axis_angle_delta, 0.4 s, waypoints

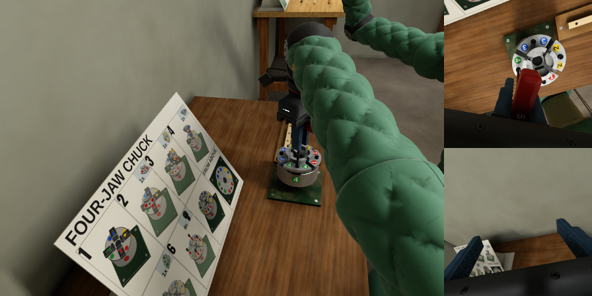R 552 -456 1307, 94 16 -30, 4 -93 -37, 110. L 580 -5 997, 0 0 -100, -72 -69 0, 15. Camera 711 543 1416, 6 -79 -61, -100 -2 -8

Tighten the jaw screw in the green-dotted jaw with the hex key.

right position: -0.1 0.0 0.1; rotation: -0.49 -0.87 -0.09 0.1
left position: -0.1 -0.1 0.6; rotation: 0.00 0.00 1.00 41.4; gripper: 0.0
